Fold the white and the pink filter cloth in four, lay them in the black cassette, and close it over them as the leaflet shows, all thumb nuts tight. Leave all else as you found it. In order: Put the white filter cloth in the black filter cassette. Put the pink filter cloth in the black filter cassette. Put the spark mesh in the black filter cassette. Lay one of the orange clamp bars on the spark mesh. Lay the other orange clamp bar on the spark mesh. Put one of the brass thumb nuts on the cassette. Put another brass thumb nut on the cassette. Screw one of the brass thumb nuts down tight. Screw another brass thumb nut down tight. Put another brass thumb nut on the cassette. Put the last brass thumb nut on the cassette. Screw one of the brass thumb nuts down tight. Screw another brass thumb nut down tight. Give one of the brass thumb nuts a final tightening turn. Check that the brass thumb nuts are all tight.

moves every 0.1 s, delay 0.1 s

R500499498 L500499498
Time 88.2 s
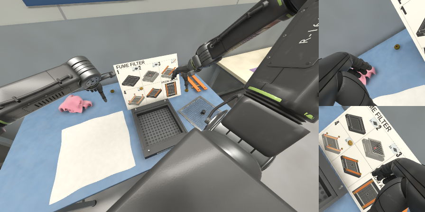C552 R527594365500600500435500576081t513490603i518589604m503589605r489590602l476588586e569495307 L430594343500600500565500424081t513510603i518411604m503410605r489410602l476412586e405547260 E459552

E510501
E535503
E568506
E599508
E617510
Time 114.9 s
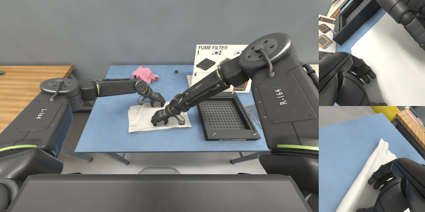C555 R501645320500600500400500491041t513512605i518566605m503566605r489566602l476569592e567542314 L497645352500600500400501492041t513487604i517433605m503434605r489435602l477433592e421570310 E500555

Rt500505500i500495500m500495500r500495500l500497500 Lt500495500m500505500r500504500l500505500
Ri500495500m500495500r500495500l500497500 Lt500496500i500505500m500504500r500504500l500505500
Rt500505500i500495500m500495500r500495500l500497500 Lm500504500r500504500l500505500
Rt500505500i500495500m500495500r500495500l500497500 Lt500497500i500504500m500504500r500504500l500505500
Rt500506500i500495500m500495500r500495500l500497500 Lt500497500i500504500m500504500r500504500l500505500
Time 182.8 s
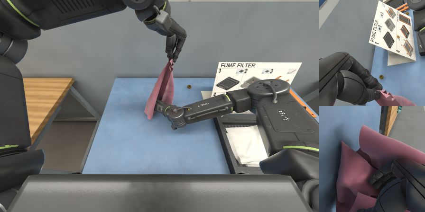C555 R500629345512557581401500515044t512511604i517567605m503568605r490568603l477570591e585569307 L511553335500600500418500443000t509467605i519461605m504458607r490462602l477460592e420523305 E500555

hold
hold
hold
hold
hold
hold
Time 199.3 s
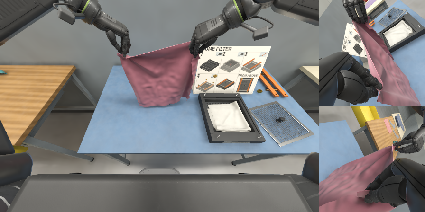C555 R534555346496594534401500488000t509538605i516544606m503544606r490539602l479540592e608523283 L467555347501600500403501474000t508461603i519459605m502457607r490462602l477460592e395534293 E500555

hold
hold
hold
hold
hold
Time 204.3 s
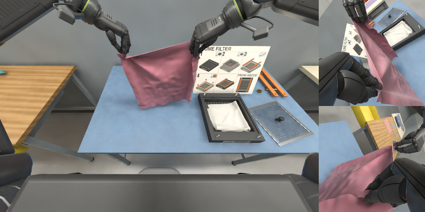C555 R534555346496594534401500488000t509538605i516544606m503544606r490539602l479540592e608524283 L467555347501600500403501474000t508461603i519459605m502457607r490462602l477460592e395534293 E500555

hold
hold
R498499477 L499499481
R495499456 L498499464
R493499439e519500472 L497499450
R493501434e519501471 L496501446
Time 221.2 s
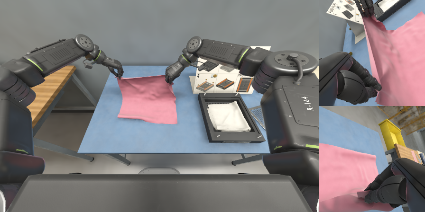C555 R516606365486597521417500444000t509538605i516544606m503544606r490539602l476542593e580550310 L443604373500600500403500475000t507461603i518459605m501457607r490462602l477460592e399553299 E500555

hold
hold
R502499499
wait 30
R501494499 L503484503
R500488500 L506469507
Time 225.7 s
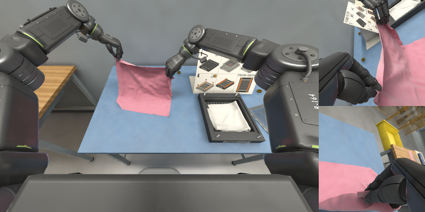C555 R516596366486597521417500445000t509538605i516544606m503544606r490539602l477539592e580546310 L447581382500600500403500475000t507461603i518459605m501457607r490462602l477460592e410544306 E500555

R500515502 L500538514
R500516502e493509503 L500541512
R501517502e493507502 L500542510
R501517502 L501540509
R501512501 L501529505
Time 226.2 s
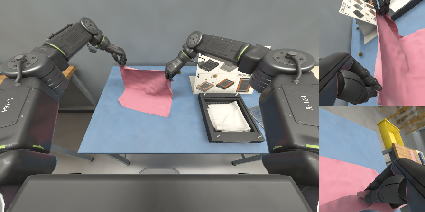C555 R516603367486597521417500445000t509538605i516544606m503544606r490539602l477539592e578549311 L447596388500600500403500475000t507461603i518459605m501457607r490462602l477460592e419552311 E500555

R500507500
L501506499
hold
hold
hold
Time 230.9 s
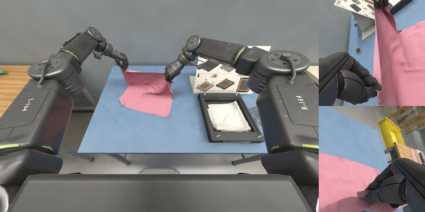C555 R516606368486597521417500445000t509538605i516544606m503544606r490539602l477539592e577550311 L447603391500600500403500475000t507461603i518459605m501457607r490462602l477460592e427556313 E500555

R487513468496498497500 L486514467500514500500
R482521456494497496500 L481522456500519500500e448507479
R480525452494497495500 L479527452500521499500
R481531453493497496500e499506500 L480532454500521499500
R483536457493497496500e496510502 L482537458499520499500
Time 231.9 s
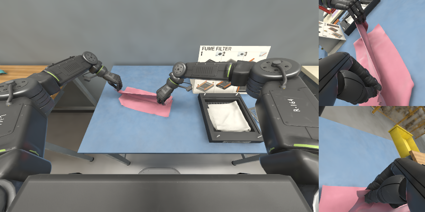C555 R504628341494599509420500440000t509538605i516543606m503544606r490539602l477540592e578558311 L435627366500600500401500514000t507461603i518459605m501457607r490462602l477460592e402566300 E500555

R497538488e489521502 L496539488500504500500
R500533497 L500534497
R504528504 L504529503
R504518506 L504519505
hold
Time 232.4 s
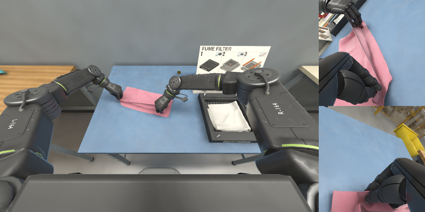C555 R504642339495600507421500439000t509538605i516543606m503544606r490539602l477540592e574565312 L434641363501600500402501518000t507461603i518459605m501457607r490462602l477460592e406573301 E500555

R502503501 L502503500
hold
hold
hold
hold
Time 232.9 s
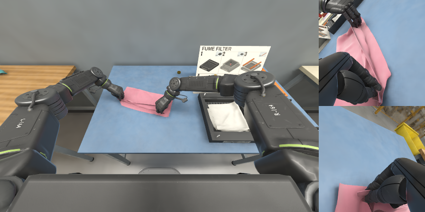C555 R504644340495600507421500439000t509538605i516543606m503544606r490539602l477540592e574566312 L434643364500600500402500518000t507461603i518459605m501457607r490462602l477460592e407574302 E500555

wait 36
R501499498t506521492i501489496m500494497r499502500l500501500 Lt507486494i499510495m502508495r499498501l499498501
R501499497t504504498i502502500m500505499r499507500l497509501 L500498497t506503500i500495501m501495499r499489502l497488502
R500499496t503483500i501519501m500517499r499522501l498523501 L500498496t506524502i501474502m500479499r498475502l498476502
R500499495t503477500i500523500m500521500r499524501l500524500 L499498495t505531503i500469501m501472499r499468500l501471499
R499498495t502472499i499522498m500517500r501517500l502518499 L500497495t504532501i499474499m501481499r500477498l503478498
R500496495t501484499i500511498m500509499r501509499l501509499 L500496495t501517499m502487499r502489498l502488498
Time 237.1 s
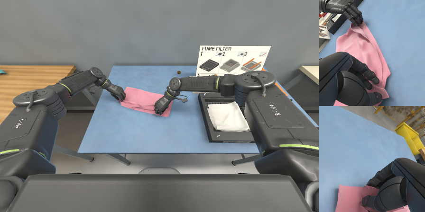C555 R504644339495600507421500439019t512526605i518557607m503559606r488557603l474559593e574566311 L434643363500600500402500518027t512478605i518439607m501440607r488439605l474438594e406574301 E500555

R500492495t500493499r501506499l501506499 L500492494t501506499i500496499r502496499l501494499
R500487494t500499500 L499486493
R499478493 L499478492e488486496
R499471493 L499471492
R498466492 L498466492
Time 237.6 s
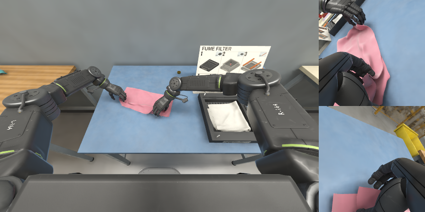C555 R503640337495600507421500439044t513511604i518568605m503568605r489568602l477570592e576563311 L433639362500600500402500518055t513494605i518427605m503427606r490427603l477426592e402571299 E500555

R498466492e505478500 L499465492
R499474494 L499474493
R500485496 L500484496
hold
hold
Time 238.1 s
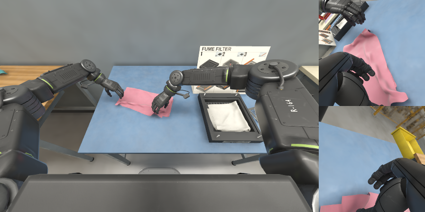C555 R503629335495600508421500439044t513511604i518568605m503568605r489568602l477570592e579556311 L433629360500600500402500518055t513494605i518427605m503427606r490427603l477426592e397565297 E500555

hold
hold
R492499498 L526500497t500497500i500502500m500503500r500502500l500501500
R484500498 L551501496t500495500i500504500m500505500r500504500l500503500
R478501498 L571503495i500505500l500503500e518501514
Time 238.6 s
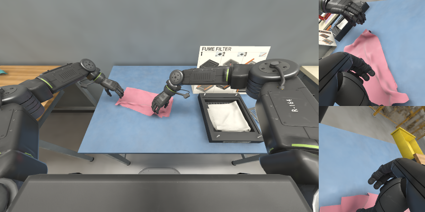C555 R501629335495600507421500439044t513511604i518568605m503568605r489568602l477570592e577556312 L436628359500600500402500518053t513493605i518428605m503428606r490428603l477428592e398566297 E500555

R476502498499502500500 L578503495t500495500i500502500m500501500r500503500l500501499e524500519
R476504498498515500500 L577505495500502500500t500482497i499509499m500505498l499499498
R476506497497530500500e490491503 L574507494500503500500t500496500i500503500m500502500l499497498
R478509498496545499500e489478502 L571510494500505500500t499504500i500499500m500501500l499499499
R478511497495554499500e478463504 L568511494500506500500i500496500l500499499
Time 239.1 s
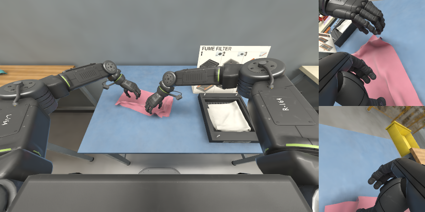C555 R493630335496600506414500450044t513511604i518568605m503568605r489568602l477570592e572556313 L462630358500600500402500520032t513480604i517436605m503434605r490431603l477431592e406566303 E500555

R478512497495558499500e455448504 L566513495500506499500m500499500
R480511497495557500500 L561512495500506499500t500502500
R487507499497542501500 L545509496
R495503501499525501500
L511501497501501500500
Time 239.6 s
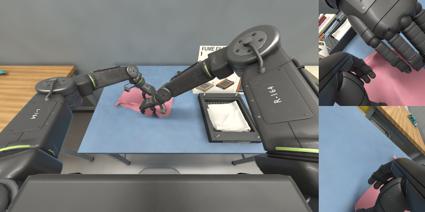C555 R484636334500600499402500522044t513511604i518568605m503568605r489568602l477570592e550534313 L488635356500600499404500527044t512489604i517432605m503432605r490432603l477430591e423570310 E500555

hold
hold
hold
R501499498500500500500 B501500500
B507504500
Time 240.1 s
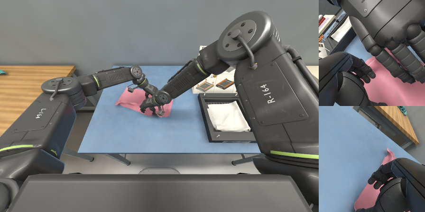C555 R484636334500600500404500528044t513511604i518568605m503568605r489568602l477570592e548532313 L489636356500600500404500528044t512489604i517432605m503432605r490432603l477430591e423570311 E500555

B519510500
B531515500
R497502504 B537518501
B537518501
B532516500
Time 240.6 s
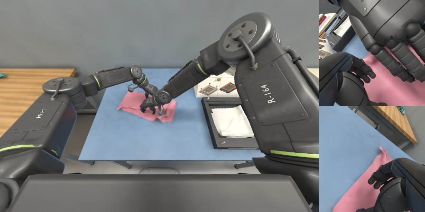C555 R484636335500600500404500528044t513511604i518568605m503568605r489568602l477570592e548533314 L489636357500600500404500528044t512489604i517432605m503432605r490432603l477430591e423570311 E500555

B521510500
hold
hold
hold
hold
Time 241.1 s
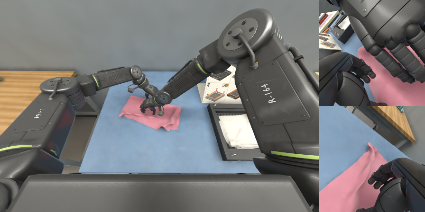C556 R484635333500600500404500528044t513511604i518568605m503568605r489568602l477570592e548531312 L490635355500600500404500528044t512489604i517432605m503432605r490432603l477430591e423570310 E500555

hold
hold
hold
hold
hold
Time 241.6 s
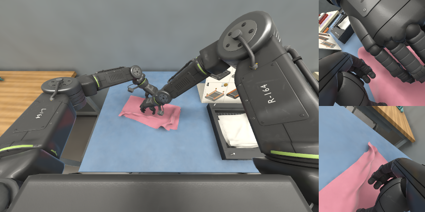C556 R484636334500600499404500528044t513511604i518568605m503568605r489568602l477570592e548532312 L489636356500600500404500528044t512489604i517432605m503432605r490432603l477430591e423570310 E500555

hold
hold
R499510496e501511503 L501510502
R499520493e500520505 L502519504
R499525492e500525506 L502524504
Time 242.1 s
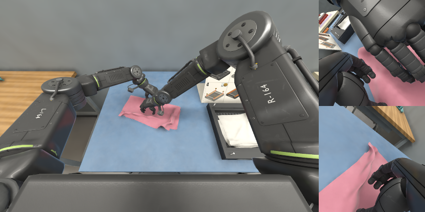C555 R484636334500600500404500528044t513511604i518568605m503568605r489568602l477570592e548533313 L489636356500600500404500528044t512489604i517432605m503432605r490432603l477430591e423570311 E500555

R500523494501501500500e499523505 L501523503
R500519496 L501520501
R500516497 L500516500
R500510498
hold
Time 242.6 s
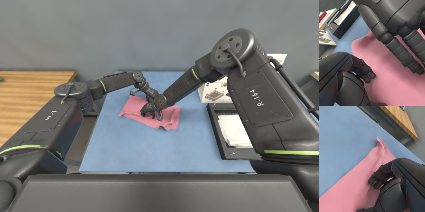C555 R483645332500600500404500528044t513511604i518568605m503568605r489568602l477570592e547541314 L489645358500600499404500528044t512489604i517432605m503432605r490432603l477430591e428576310 E500555

hold
Rm500501501
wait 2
Rt500505500i500495500m500495500r500495500l500495500 L500501499t500495500i500505500m500505500r500505499l500506500
hold
Rt500505500i500495500r500495500l500495500 Lr500505500l500506500
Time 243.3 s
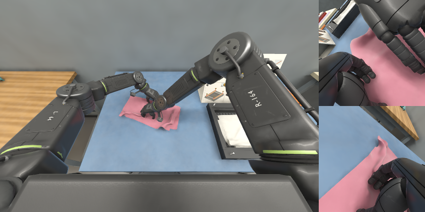C555 R483646333500600500404500528043t512511604i518567605m503566605r489567602l477569592e547542315 L490646358500600500404500528043t512489604i517433605m503433605r490433602l477431591e428576311 E500555

Rt500505500i500495500m500495500r500495500l500495500 Lt500495500i500504500m500505500r500505500l500506500
Ri500495500r500495500l500495500 Li500504500r500505500l500505500
Rt500505500i500495500m500495500r500495500l500495500 Lt501496500i500504500m500504500r500505500l500505500
Rt500505500i500495500m500495500r500495500l500495500 Lt501495500i500504500m500504500r500505500l500505500
Rt501505500i500495500m500495500r500495500l500495500 Li500504500m500504500r500505500l500505500
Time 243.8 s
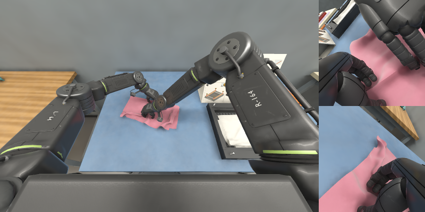C555 R483646333500600500404500528031t512516605i518560605m503559605r489559602l477561592e547542315 L490646358500600500404500528031t512484604i517440605m504441605r490441602l477441591e429576311 E500555

Rt501505500i500495500m500495500r500495500l500495500 Lt500495500i500504500m500504500r500505500l500505500
Rt501506500i500495500m500495500r500494500l500495500 Lt500495500i500504500m500504500r500505500l500504500
Rt500506500i500495500m500495500r500494500l500494500 Lt500495500i500504500m500504500r500505500l500504500
Rt500506500i500494500m500495500r500494500l500495500 Lt500494500i500504500m500504500r500505500l500504500
Rt500506500i500494500m500495500r500494500l500494500 Lt500494500i500504500m500504500r500505500l500504500
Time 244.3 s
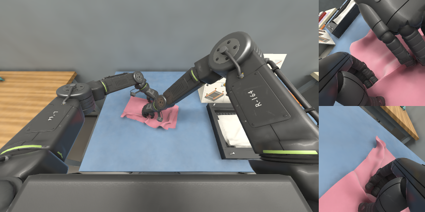C555 R483646333500600500404500528020t512521605i518555606m503552605r489550602l477553592e547542315 L490646358500600500404500528020t512479605i517446605m504447605r490449602l477448591e429576311 E500555

Rt501506500i500493500m500495500r500494500l500494500 Lt500494500i500504500m500504500r500505500l500504500
Rt500506500i500493500m500495500r500494500l500494500 Lt500494499i500504500m500505500r500505500l500505500
Rt500507499i500492499m500495500r500494500l500494500 Lt500493499i500505500m500505500r500505500l500505500
Rt500508499i500496499m500494500r500495499l500494500 Lt500493499i500505500m500505500r500505500l500505500
Rm500494499 Lt500494500i500505500m500505500r500505500l500505500
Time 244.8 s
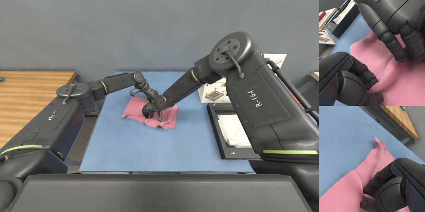C555 R483646333500600500404500529007t512527605i518547607m503545606r489541603l476543592e547542315 L490646358500600500404500528007t512472605i517452606m504453605r490457602l477456592e429576311 E500555

Rt501503499m501493499 Lt500495500i500506500m500505500r500504500
Rt502511497i499492498m501496498 Lt500493500i500507499m500506500
Rt503519493i499488496m501495497 Lt501497499i500508498m500506499
R501503499t503525490i498486495m501494496 Lt501491498i500506498m500502499
Lt502482494i499510496m500505497
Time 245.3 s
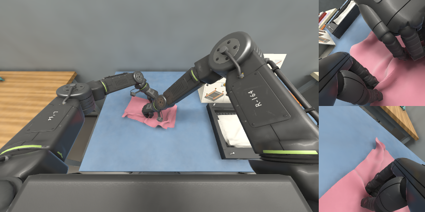C555 R483646333500600501404500528001t512529605i518544606m503543606r489539602l477540592e547542315 L490646358500600500404500528002t512471606i518455606m503458606r490461603l477460592e429576311 E500555

Ri499488495 Lt503474490i499513494m501506496
Lt503472488i499513494m501507496
Lm501508496
hold
hold
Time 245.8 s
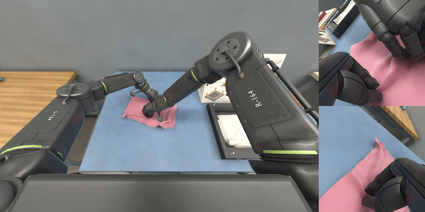C555 R483646333500600501404500529000t512531604i517543606m504544606r489539602l477540592e547542315 L490646358500600500404500528000t510470606i514458605m504458606r490461603l477460592e428576311 E500555

R501499499 L500498500t505472489
R501491499 L500491500
R500481499 L500481500
R500471499 L500471499
R500471497 L500470498
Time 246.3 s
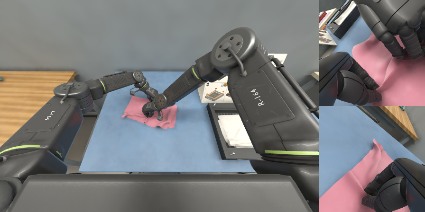C556 R484641332500600500404500528000t512531604i517543606m504544606r489539602l477540592e548537314 L490641358500600500404500528000t510470606i514458605m504458606r490461603l477460592e427574310 E500555

R500479497 L500479498
hold
hold
hold
R501500499
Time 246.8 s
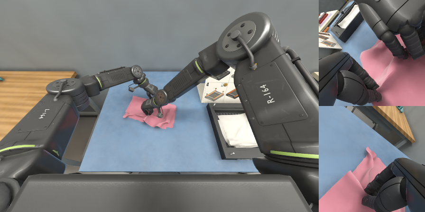C555 R483636332500600500404500528000t512531604i517543606m504544606r489539602l477540592e548533313 L490637358500600500404500528000t510470606i514458605m504458606r490461603l477460592e425571311 E500555

hold
hold
hold
hold
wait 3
R499479498t503521492 L498479499t505473489
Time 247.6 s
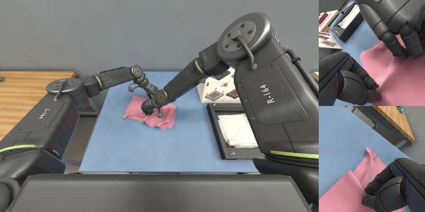C555 R484637332500600500404500528000t512531604i517543606m504544606r489539602l477540592e548533313 L490637358500600500404500528000t510470606i514458605m504458606r490461603l477460592e425571311 E500555

R498459498t503520492i500489495 L496459499t505474490i502512495m500507496e490476502
R497442499t502519492 L494442500t505475490
R497437498500499500500e513459483 L492436499i502511496
R496437498500496500500t502518493i498489496e524470486 L489436500500496500500t505476491m499507497
R494441499499491500500e535488494 L485439501500491500500
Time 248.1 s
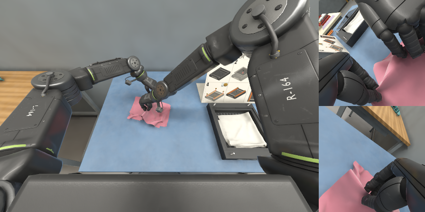C555 R483622332500600500404500528000t513532604i519544606m504544606r489539602l477540592e550521309 L488622358500600500404500528000t510470606i515458605m505458606r490461603l477460592e421563311 E500555

R492446500500482499500m500493496e544513504 L480444502500482500500
R491452501500475500500t502519493i497489495m500492496e542530510 L477451502500476500500
R494466501500479500500e531530510 L481466501499479500500
R498480501 L488480500499486499500
R500491500500494500500t502518493
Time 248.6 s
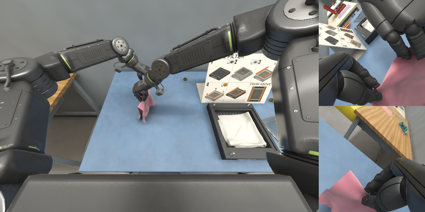C555 R479602332500600500400500506000t512532605i518544606m504544606r489539602l477540592e563522308 L481602359500600501400500507000t511470606i517458605m502458606r490461603l477460592e410551307 E500555

hold
hold
hold
hold
hold
